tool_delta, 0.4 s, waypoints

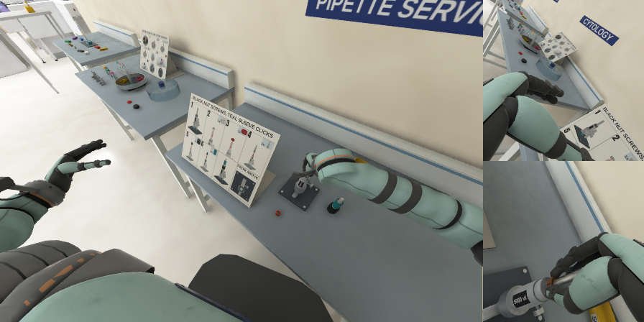R 211 462 324, 5 100 6, 16 -7 98, 9, tips 14 28 103, 19 50 105, 3 51 104. L -361 295 279, 76 9 64, 64 -9 -76, 81, tips 13 10 103, 18 -89 104, 3 -89 105. Base. Camera 623, -2 77 64, 100 3 0

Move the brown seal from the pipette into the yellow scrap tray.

R498501494500500500491t502531483i497478489m501489494 L500501500500500500500 B500500500
